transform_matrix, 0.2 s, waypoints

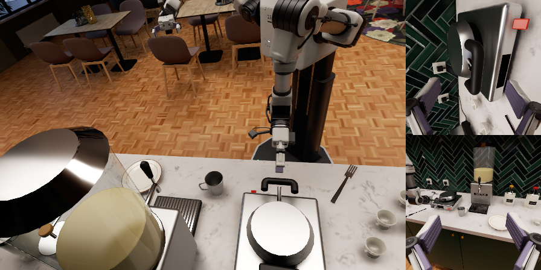R 546 -282 422, 49 87 -7, 87 -49 2, 96. L 558 417 137, 63 63 -46, -32 -33 -89, 96. Camera 925 756 789, -28 -68 -68, -83 53 -19
right matrix: 0.016 0.870 0.493 0.546 0.071 -0.493 0.867 -0.282 0.997 0.021 -0.069 0.422; gripper: 0.096
left matrix: 0.709 -0.321 0.628 0.558 -0.706 -0.328 0.628 0.417 0.004 -0.888 -0.459 0.137; gripper: 0.096

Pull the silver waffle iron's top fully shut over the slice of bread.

right matrix: 0.015 0.869 0.494 0.545 0.072 -0.494 0.867 -0.283 0.997 0.023 -0.069 0.422
left matrix: 0.709 -0.415 0.570 0.543 -0.705 -0.421 0.571 0.402 0.003 -0.807 -0.591 0.178; gripper: 0.095
